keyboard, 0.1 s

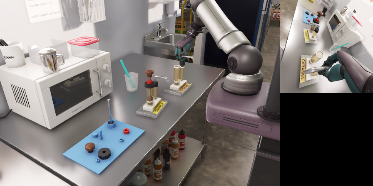R 239 478 1355, 0 100 0, -93 0 -36, 3, tips 15 38 124, 24 56 126, 5 55 124, -10 43 56, -22 42 51. Base. Camera 660, -1 46 89, 100 3 0

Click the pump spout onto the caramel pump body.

> w1 e1 x3
